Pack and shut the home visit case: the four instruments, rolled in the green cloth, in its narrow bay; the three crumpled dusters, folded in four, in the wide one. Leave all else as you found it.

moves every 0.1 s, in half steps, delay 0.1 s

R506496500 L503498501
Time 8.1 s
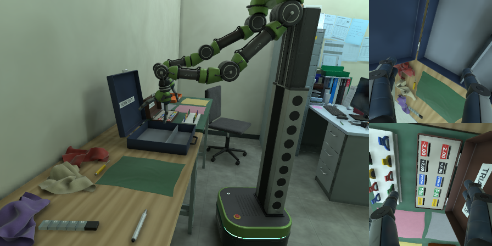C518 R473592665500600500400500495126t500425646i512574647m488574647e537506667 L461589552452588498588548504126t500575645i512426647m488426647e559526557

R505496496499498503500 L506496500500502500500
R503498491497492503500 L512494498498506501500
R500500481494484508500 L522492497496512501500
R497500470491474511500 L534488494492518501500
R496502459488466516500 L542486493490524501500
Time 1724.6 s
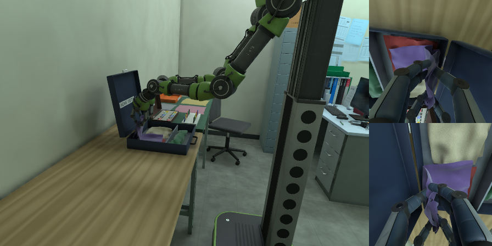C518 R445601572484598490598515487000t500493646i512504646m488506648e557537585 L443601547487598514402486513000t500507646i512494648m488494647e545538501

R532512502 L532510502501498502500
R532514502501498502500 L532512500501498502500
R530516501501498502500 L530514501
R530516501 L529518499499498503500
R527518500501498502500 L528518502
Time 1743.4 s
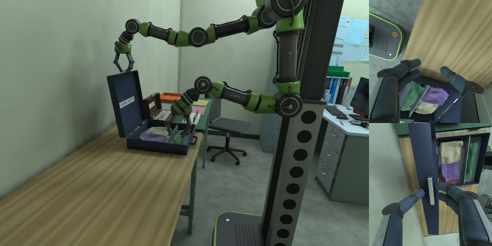C518 R416533582506600499598494482022t500480646i512519647m488519647e517486585 L495590488485599502403486481038t500528645i512473647m488473646e606549479

Rt500505500i500495500m500495500
R504498501499500496500t500505500i500495500m500495500
R504498501t500505500i500495500m500495500
Rt500505500i500495500m500495500
Rt500505500i500499500m500499500
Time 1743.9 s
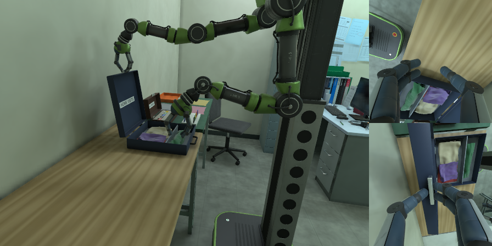C518 R417533582509600499598491482008t500487646i512513647m488513647e516482585 L495590488485599502403486481038t500528645i512473647m488473646e606549479

Rt500505500
Rt500503499i500496499m500496499
Rt500508495i500490496m500490496
Rt500514492i500485494m500485494
Rt500515492i500484493m500485493
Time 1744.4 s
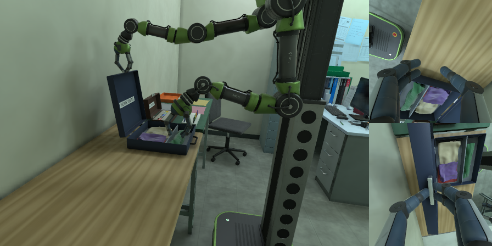C518 R417533582509600499598491482004t500491645i512512647m488512647e516481585 L495590488485599502403486481038t500528645i512473647m488473646e606549479

Rm500486494
Ri500486494
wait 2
R506496500501500502500
R511496501
R518494498501500504500
R527492498500500506500
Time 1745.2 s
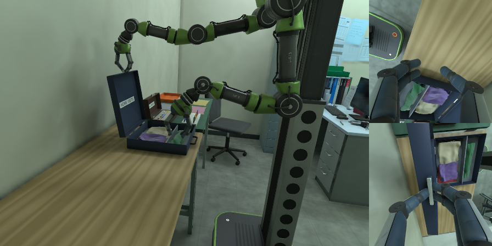C518 R417533582508600499598492482003t500491645i512510647m488510646e516483585 L495590488486599502403486481038t500528645i512473647m488473646e606549479

R539492496501500508500
R547490496501500510500
R555490495502500512500
R559492494502500514500
R561492493503500516500
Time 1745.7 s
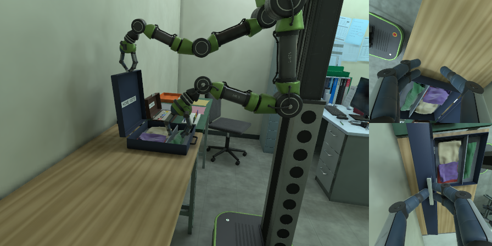C518 R424532581502600500598498482003t500490645i512510647m488510646e522499584 L495590488485599502403486481038t500528645i512473647m488473646e606549479

R561494495503500516500
R561496495503500516500
R562496497502500514500
R564498496500500515500
R562500497500500515500
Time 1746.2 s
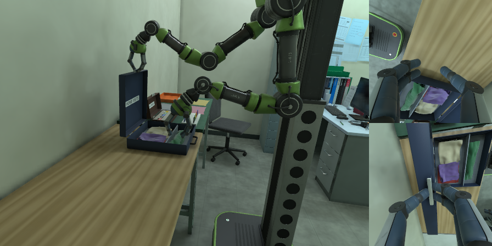C518 R436532578489599501598511483003t500490645i512510647m488510646e536519583 L495590488486599502403486481038t500528645i512473647m488473646e606549479

R562502497503500516500
R560502498503500516500
R562504497503500516500
R560506498502500514500
R560506498502500514500
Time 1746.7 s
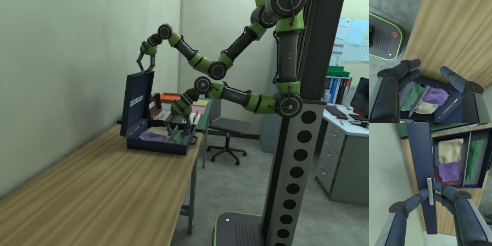C518 R447533577479598503596521483003t500491645i512510647m488510646e546528582 L495590488486599502403486481038t500528645i512473647m488473646e606549479

R558508498502500514500
R556508499502500514500
R552508498502500514500
R546508500502500512500
R538506501501500508500
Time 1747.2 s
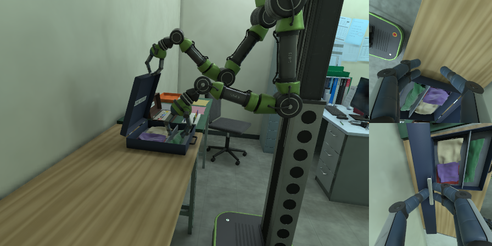C518 R457535576469595504594531483003t500491645i512510647m488510646e559537582 L495590488486599502403486481038t500528645i512473647m488473646e606549479

R530504501500502506500
R521500502
R515498501501500502500
hold
hold
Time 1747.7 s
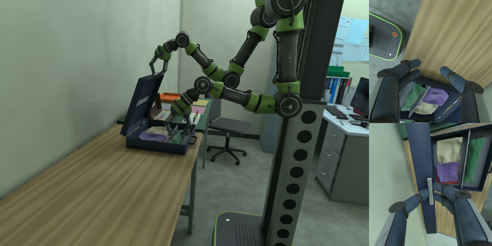C518 R461537575466594504592534483003t500491645i512510647m488510646e565541583 L495590488486599502403486481038t500528645i512473647m488473646e606549479

hold
R507498502501500504500
R512500498502500508500
R518504498503500510500
R524506497502500508500
R532510496503500510500
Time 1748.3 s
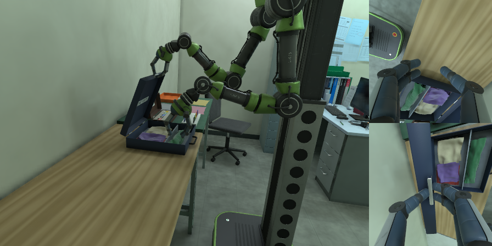C518 R463537575463593506591538483003t500491645i512510647m488510646e568542583 L495590488485599502403486481038t500528645i512473647m488473646e606549479

R539512496503500510500
R546516494502500514500
R551520494502500514500
R553522494503500516500
R555524495503500516500
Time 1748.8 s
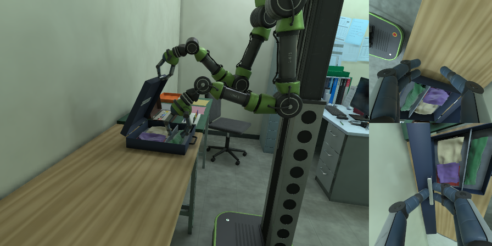C518 R470540574455589507588545484003t500491645i512510647m488510646e579547584 L495590488486599502403486481038t500528645i512473647m488473646e606549479

R553526496503500516500
R553528496503500516500
R553528496503500516500
R553530496503500516500
R551532496503500516500
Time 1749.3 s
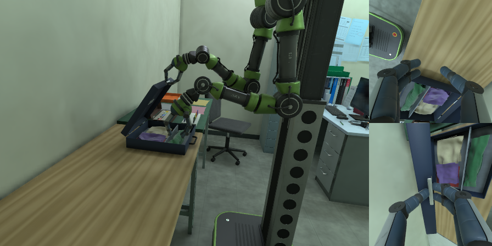C518 R480546572446584509582555485003t500491645i512510647m488510646e596550587 L495590488486599502403486481038t500528645i512473647m488473646e606549479

R549532497503500516500
R549534497504500518500
R549536497504500518500
R549538497503500516500
R547540498503498516500
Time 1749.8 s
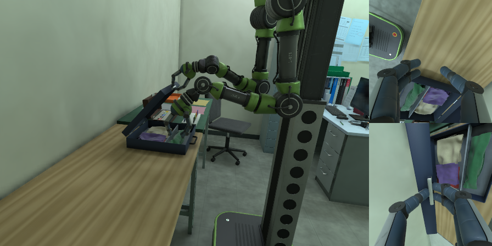C518 R489553570436576511575565486002t500491645i512510647m488510646e612551593 L495590488485599502403486481038t500528645i512473647m488473646e606549479

R546540498503498516500
R546542498503500516500
R541542497502500514500
R537540499502500514500
R532534500502500512500
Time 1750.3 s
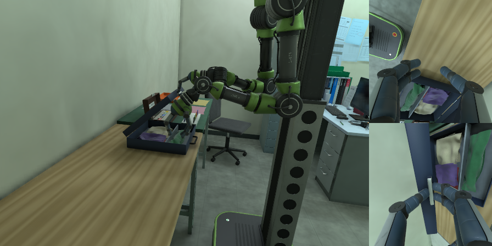C518 R497560569428569512568573487002t500491645i512510647m488510647e624549599 L495590488485599502403486481038t500528645i512473647m488473646e605549479

R527528500
R521522502502500506500
R516516503
hold
R508508504
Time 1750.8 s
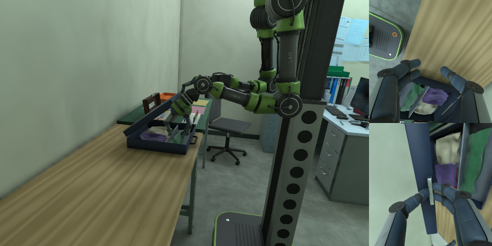C518 R501564568424564512563576488002t500491644i512510647m488510647e628547603 L495590488486599502403486481038t500528645i512473647m488473646e605549479

hold
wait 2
Rt500497499i500501500m500499500
Rt500491500i500502499m500498500
Rt500482505i500502499m500497500
Rt500482505m500496499
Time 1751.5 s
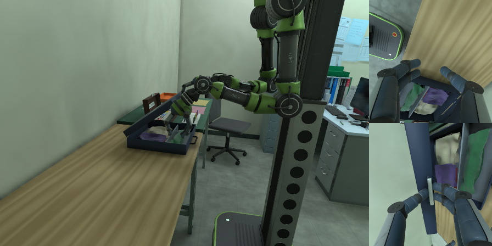C518 R501565569425564512563576488008t500486644i512512646m488511647e629547604 L495590488485599502403486481038t500528645i512473647m488473646e605549479

Rt500482504m500495498
Rt500482503i500499501m500495498
Rt500482502m500496498
Rt500481501m500498498
Rt500481500i500499500m500502500
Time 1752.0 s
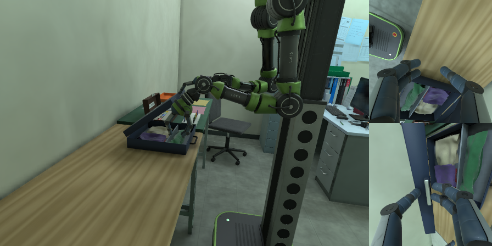C518 R502565569424564513563577488025t500466649i512512647m488506645e629547604 L496589488485599502403486481038t500528645i512473647m488473646e605549479

Rt500485499m500504502
Rt500488498
Rt500491497m500502501
Rt500491497m500501500
Rt500495498
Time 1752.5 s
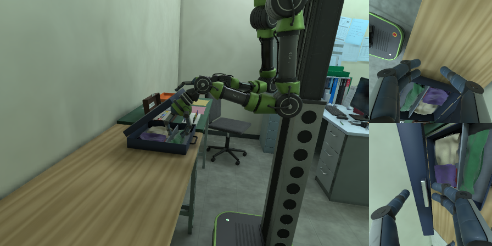C518 R501565569425565512564576488047t500446648i512511647m488509647e629547604 L495590488485599502403486481038t500528645i512473647m488473646e605549479

hold
hold
R502500499499500498500
R502498499498500494500
R500498500496500489500
R500498500496500482500
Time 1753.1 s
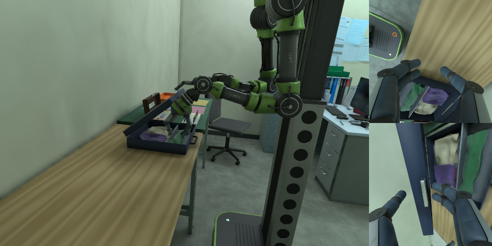C518 R501565569426566512565575488052t500441646i512511647m488510646e628547603 L495590488485599502403486481038t500528645i512473647m488473646e605549479

R500498500497500476500
R500498500495500472500
R498498501495500470500
R500502500495500470500
R502502499495500472500
